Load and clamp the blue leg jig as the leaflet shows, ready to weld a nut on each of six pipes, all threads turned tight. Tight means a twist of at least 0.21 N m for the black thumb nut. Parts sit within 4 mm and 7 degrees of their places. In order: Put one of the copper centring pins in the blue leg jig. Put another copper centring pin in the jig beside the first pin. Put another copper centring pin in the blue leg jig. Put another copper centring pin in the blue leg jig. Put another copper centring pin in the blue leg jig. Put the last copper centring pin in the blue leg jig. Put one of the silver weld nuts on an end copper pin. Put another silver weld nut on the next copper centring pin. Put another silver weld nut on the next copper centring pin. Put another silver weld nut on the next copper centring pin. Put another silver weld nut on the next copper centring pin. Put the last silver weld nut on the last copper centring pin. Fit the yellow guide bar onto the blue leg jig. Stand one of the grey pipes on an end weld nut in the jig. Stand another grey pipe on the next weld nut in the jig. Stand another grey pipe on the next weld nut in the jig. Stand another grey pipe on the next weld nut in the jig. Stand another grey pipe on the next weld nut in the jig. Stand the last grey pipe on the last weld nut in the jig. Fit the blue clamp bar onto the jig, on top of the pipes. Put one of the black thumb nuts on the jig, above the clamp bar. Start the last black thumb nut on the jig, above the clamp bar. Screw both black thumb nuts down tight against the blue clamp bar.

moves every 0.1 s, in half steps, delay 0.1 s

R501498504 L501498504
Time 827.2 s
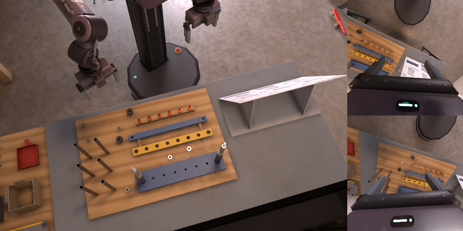C566 R426727372500600500580500560110e389648438 L514716423500600500580500560110e524634508

R501494504 L501496504
R501484504e503488496 L501486504e499490494
R501472504e503472496 L501472504e499474494
R501460504e503462496 L501460504e499464494
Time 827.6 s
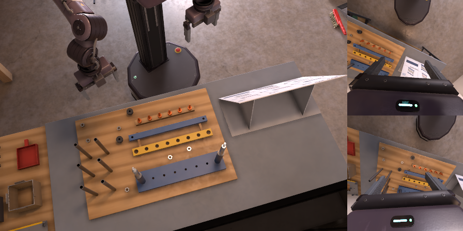C566 R427724372500600500580500560110e390644439 L514712423500600500580500560110e524631509

R501452504e506458497 L501452504e498462496
R501448504e506458497 L501450504e496462497
R501454504e505460495 L501456504e497462494
R500460502e503460496 L500460502e499462494
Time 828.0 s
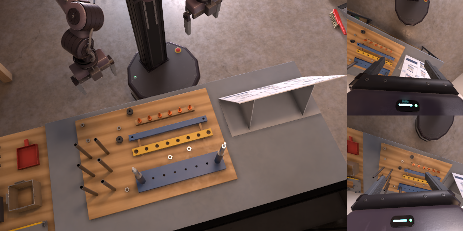C566 R427713372500600500580500560110e390635439 L514702423500600500580500560110e523622509

R500456502e505458495 L500456502e499462494
R501456504e503460496 L501456504e499462494
R501458504e503460496 L501458504e499462494
R501460504e503460496 L501460504e497462494
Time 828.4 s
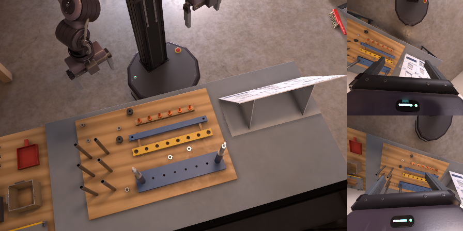C566 R427704372500600500580500560110e390626439 L514693423500600500580500560110e524613509

R501458504e503460496 L501460504e497462494
R501458504e503460496 L501460504e499462494
R501458504e503460496 L501460504e499462494
R501458504e503460496 L501458504e499462494
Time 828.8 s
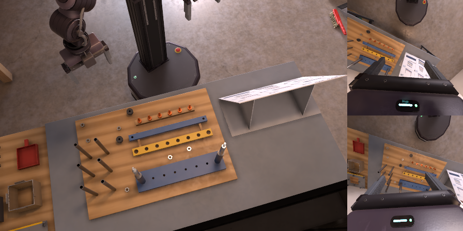C566 R427695372500600500580500560110e390617439 L514684423500600500580500560110e523604509

R501464504e501462494 L501464504e501464492
R501474504e499468492 L501474504e503468490
R499488504 L501488504e501484492
hold
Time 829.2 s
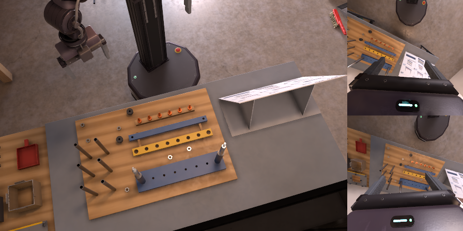C566 R426689372500600500580500560110e389610438 L514678423500600500580500560110e524597508

hold
hold
hold
hold
R501496504 B504498498
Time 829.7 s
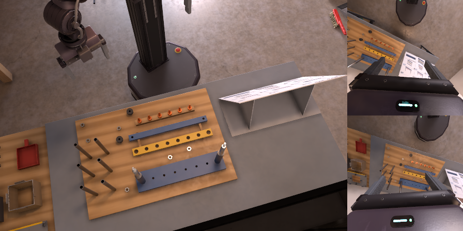C566 R426690372500600500580500560110e389610438 L514678423500600500580500560110e524597508

B512494494
B521489489
B529484485
B536480482
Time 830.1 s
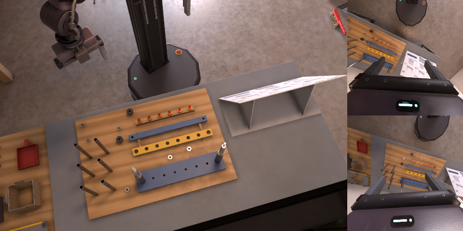C566 R424689367500600500582500558110e389610431 L513678416500600500582500558110e525597496

B542477480
B544476478
B544475477
B543476478
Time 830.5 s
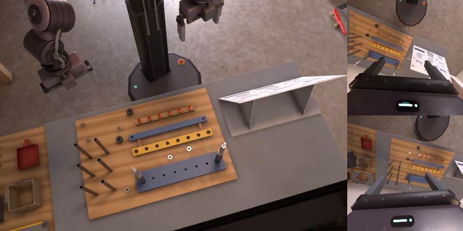C566 R417690346500600501585500552110e385610414 L508679389500600501585500552110e525597471

B540478480
B535481482
B528485485
B519490490
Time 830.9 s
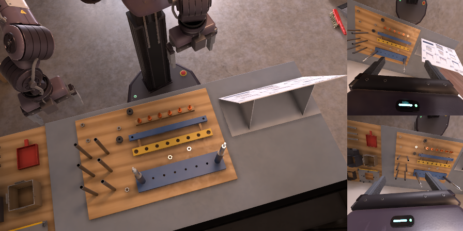C566 R408690330500600500588500547110e381610402 L502678368500600501588499547110e525597450

B510495495
hold
hold
hold
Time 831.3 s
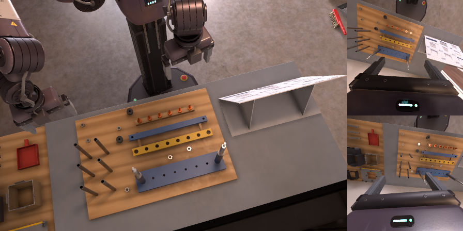C566 R406689327500600500589500546110e380610400 L501678364500600500589500546110e525596447

hold
hold
hold
hold
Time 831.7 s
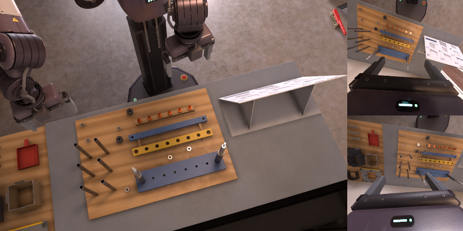C566 R406689327500600500589500546110e381610399 L501678363500600500589500546110e525597446

hold
hold
L502498506 E509503
R501500502 E532512
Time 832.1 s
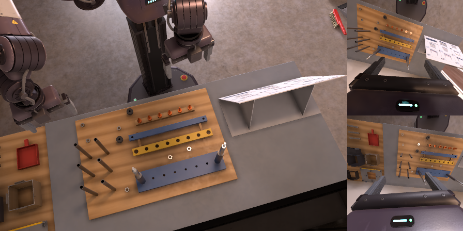C566 R406689328500600500589500546110e381610399 L501678364500600500589500546110e525597446

E564524
E591534
E601538
E590534
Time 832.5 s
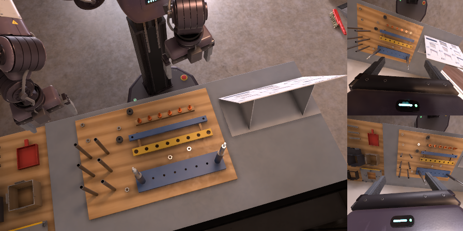C566 R406690327500600500589500546110e381610399 L501678363500600500589500546110e525597446

R502496506 E560523
hold
hold
hold
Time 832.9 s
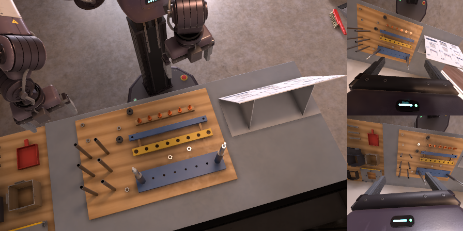C566 R406689327500600500589500546110e381610399 L501678364500600500589500546110e525597446

hold
hold
hold
L512500509500496500500
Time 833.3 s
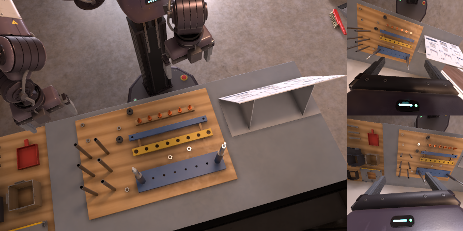C566 R406690327500600500589500546110e381610399 L501678363500600500589500546110e525597446

L527502516500490500500
L550504524500484500500
L570508533500476500500
L585510539500470500500
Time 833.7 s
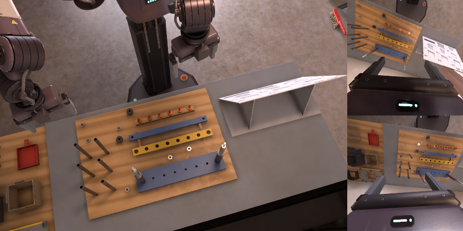C566 R406690327500600500589500546110e381610399 L509679367500600501584499554110e531595450

L590510541500468500500
L592510542500468500500e558502524
L590510543498468499500e571510519
L590512543500468500500e574516518
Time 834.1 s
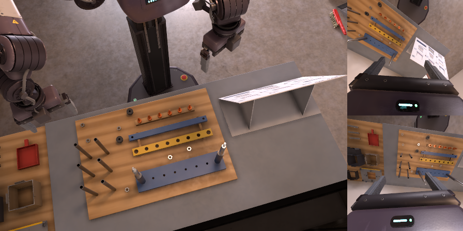C566 R406689327500600500589500546110e381610399 L529682375500600500568500573110e544595457

L592512542501468498500e574522516
L592510542501468498500e574528516
L592510543500468500500e574534518
L592510542501466498500e570538519
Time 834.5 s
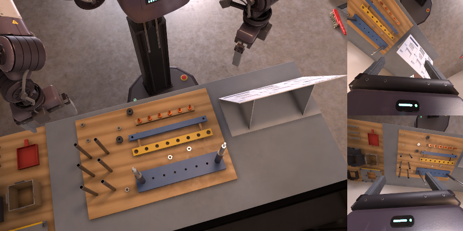C566 R407690327500600500589500546110e381610399 L549685384499600500548500588110e562601463

L592512543502466499500e552530520
L592512542500468500500
L590510541501468498500
L585510539501470498500
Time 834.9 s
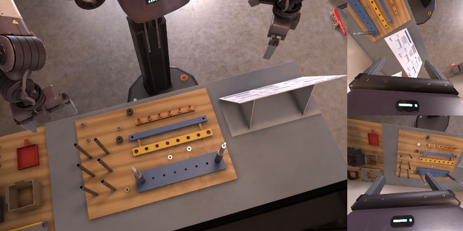C566 R407689327500600500589500546110e381610399 L570688393499600500524500597110e572607471

L576508535501474498500e528522518
L555506527500480500500e525522509
L533504515500488500500e516516502
L514500508
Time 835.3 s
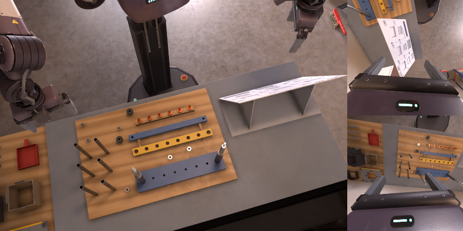C566 R407689327500600500589500546110e381610399 L584690399499600500506500600110e577612475

hold
hold
hold
hold
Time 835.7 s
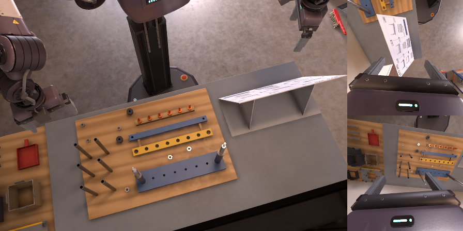C566 R406689327500600500589500546110e381610399 L585690399500600500505500600110e577612475

hold
L501500504
hold
L501498504
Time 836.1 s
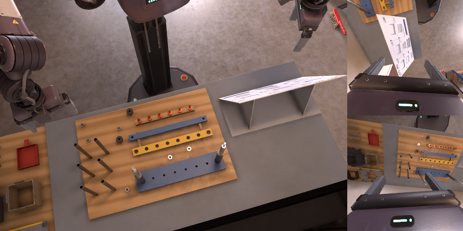C566 R407689327500600500589500546110e381610399 L585690400500600500505500600110e577612475

hold
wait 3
R497500503
R493504504499498498500
R488508507499496496500
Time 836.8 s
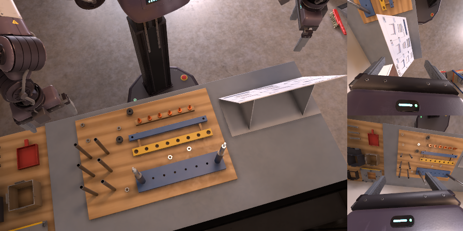C566 R406690327500600500589500546110e380611399 L585689400500600500505500600110e577612475

R481512507500496494500
R479516507498496491500
R479522509499494489500e467530506
R480530511499490489500e462536504
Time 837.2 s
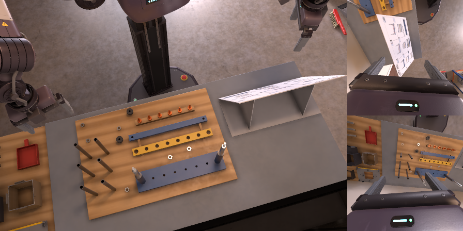C566 R402694329507600500586494550110e374616401 L585689400500600500505500600110e577612475

R484536512497488487500e461540506
R492542512496486484500e461546506
R500550515496482482500e460556502
R512556516496478482500e461562498
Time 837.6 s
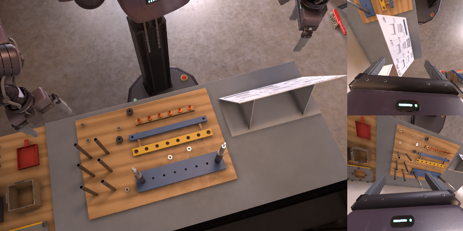C566 R400704331519598499579485560110e364626404 L585689400500600500505500600110e577612475

R525560515497474481500e465568493
R541562515495470480500e470574488
R560564516493466479500e476580483
R576560516491462479500e484584475
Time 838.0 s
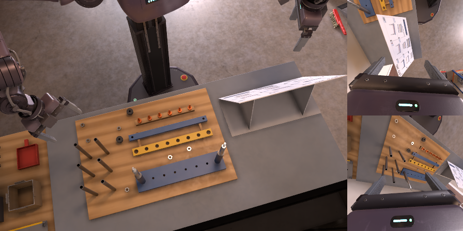C566 R406716333532595501563478574110e358638403 L585689400500600500505500600110e577612475

R595556517489456478500e493586465
R609548519487452480500e504582455
R622540523483448479500e514578448
R631530527480444480500
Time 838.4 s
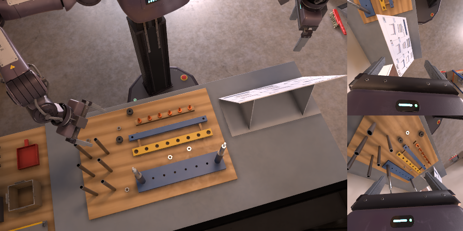C566 R428729336546588507529477593110e357656396 L585689400500600500505500600110e577612475

R639518531476440483500e536564435
R638510539475438485500e547550432
R637500543471436486500e559536427
R632492548468434489500e567522429
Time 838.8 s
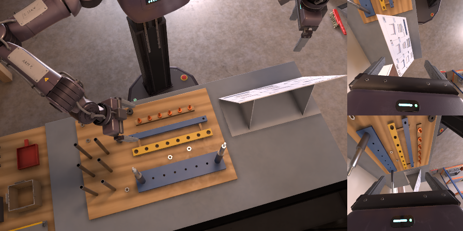C566 R463733345552584516474498597110e368671379 L585689400500600500505500600110e577612475

R620490553465434491500e570508434
R607486556462434494500e575490435
R593486556461436498500e578478442
R579488554459436499500e581470447
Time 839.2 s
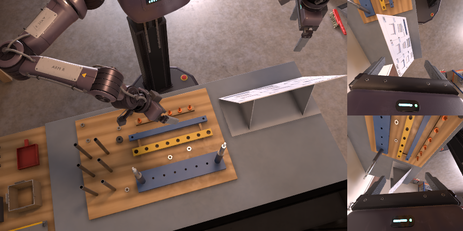C566 R488731356547587518430524568110e384670364 L585689400500600500505500600110e577612475

R564492548460438502500e578460455
R551494543460440504500e576452465
R538496535459444507500e576444473
R524500525460448510500e569436483
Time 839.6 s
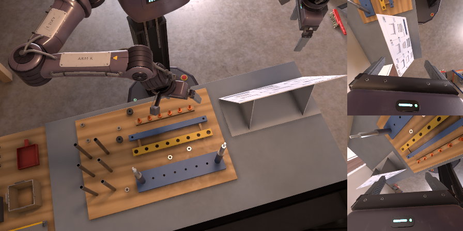C566 R500730365537593509408535519110e401659356 L586690400500600500505500600110e578611475

R514500516460450510500e564438492
R506500508461454512500e559440497
R499500502465460513500e555442503
R497500495468466512500e547446509
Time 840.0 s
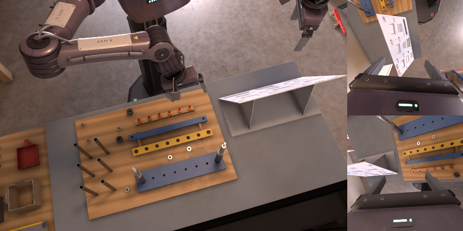C566 R502730367527596493406525476110e414645356 L586689400500600500505500600110e577611475

R494498490472470513500e542452511
R491498489474472514500e536458512
R489496487477476510500e530466512
R489496489481482509500e524472511
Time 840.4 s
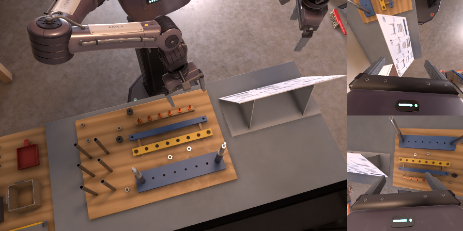C566 R501730364521595478413509452110e422635359 L586689400500600500505500600110e577612475

R490496491485488508500e522476510
R492498492490490506500e516480510
R495498495495494503500e509490506
R496498499498498501500
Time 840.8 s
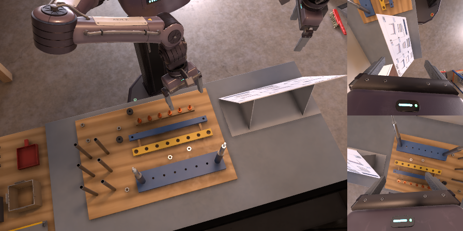C566 R500730362519594472416500445110e425631361 L586690400500600500505500600110e577612475

hold
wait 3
R497498503
R495498503
R495498503
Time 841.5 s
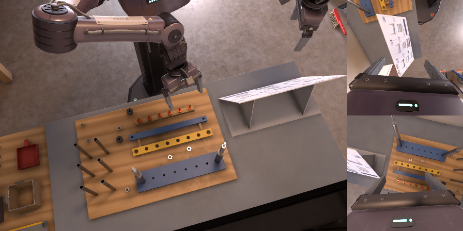C566 R500729362519594472416500445110e425630361 L586690400500600500505500600110e577612475

hold
hold
R498510506498500499460
R501526513497500497460
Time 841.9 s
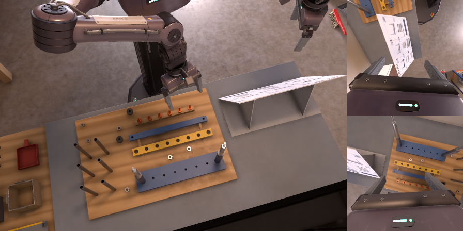C566 R500730363519594471416500445110e425630361 L586689400500600500505500600110e577612475

R504550522493500494460
R506570531491500494500
R507584537489500493500
R508588539488500492460e580556495
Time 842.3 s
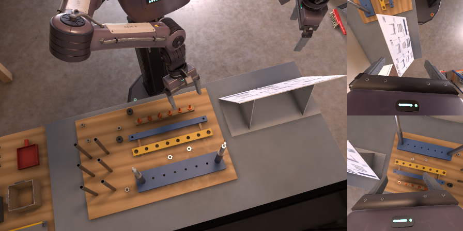C566 R501743368522592466416500445091e432636359 L586689400500600500505500600110e577612475

R507592541488500492460e586562503
R507592541488500491460
R507590541488500491500
R508590539488500492500
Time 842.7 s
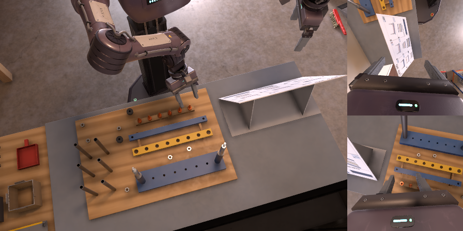C566 R504766378528586457416500445045e455656360 L586690400500600500505500600110e577612475

R505584535489500493500e547596519
R505576528493500494500e506602508
R500558516497500497500e482582499
R497536505499500498500e476548496
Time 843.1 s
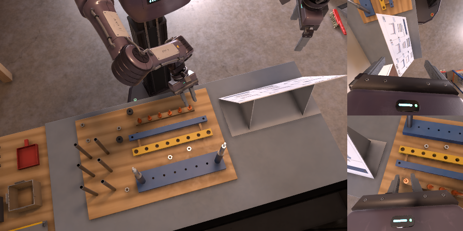C566 R505783384531582452416500445030e459677363 L586690400500600500505500600110e577612475

R496516499e485518496
Re494502498
hold
hold
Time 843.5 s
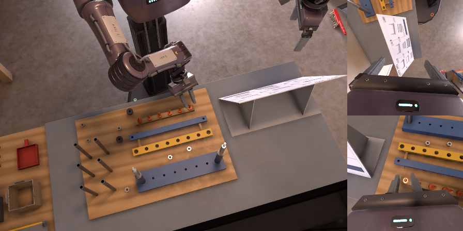C566 R505785383531582452416500445030e457680362 L586690400500600500505500600110e577611475

R497510503500500500488
R497524505e495520503
R497532505e488528499
R497532503e493522502
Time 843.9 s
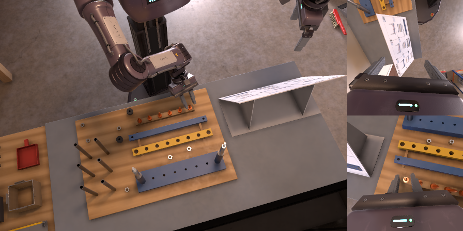C566 R505790384531582452416500446030e456684363 L586690400500600500505500600110e577612475

R497522503e498512501
R498512501e494508498
Re494504498
hold
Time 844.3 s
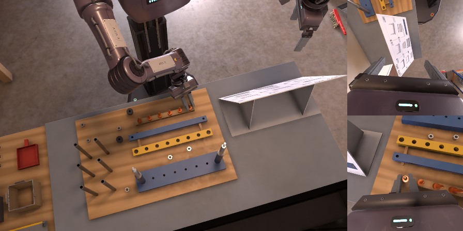C566 R505794384531582452416500445018e455687363 L586690400500600500505500600110e577612475

hold
R498498501500500500482
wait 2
R498500501
hold
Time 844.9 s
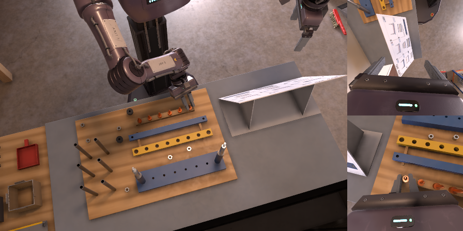C566 R505794384531582452416500445009e455687363 L586690400500600500505500600110e577612475

hold
hold
hold
R498486501
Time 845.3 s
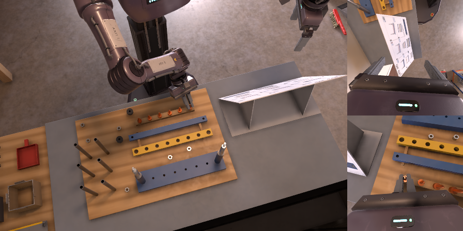C566 R505794384531582452416500445008e455687363 L586690400500600500505500600110e577612475

R498472499
R501452488
R505438474
R513454443
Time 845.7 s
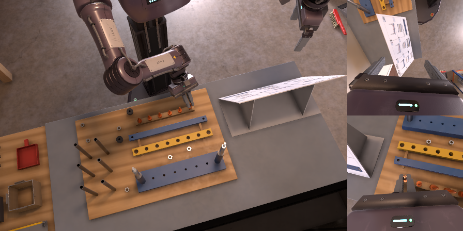C566 R506784381531582452416500445008e451682360 L586690400500600500505500600110e577612475

R521482416
R526496405e467464483
R526498405e455488484
R524500405e458500489
